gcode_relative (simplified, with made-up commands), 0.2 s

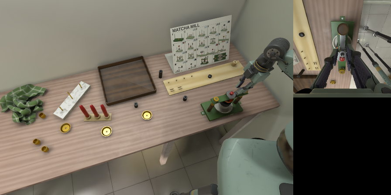R 582 -14 192, -6 11 -99, -90 -44 0, 22. Base. Camera 30 364 941, 50 8 -86, 14 -99 -1

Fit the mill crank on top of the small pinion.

G91 G1 X0.0 Y0.0 Z0.0 A0.0 B0.0 C0.0 S28.1
